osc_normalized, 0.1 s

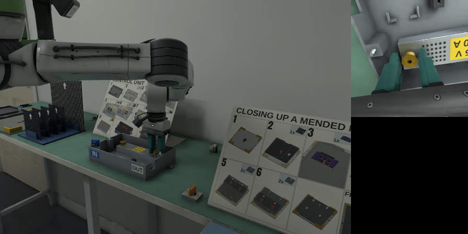R 768 134 49, 0 0 -100, -50 87 0, 31. Base. Camera 409 -698 452, 45 85 -29, 89 -46 1

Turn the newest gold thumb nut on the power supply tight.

[0.000, 0.000, 0.000, 0.000, 0.000, 0.000, 0.95, 0.000, 0.000, 0.000]
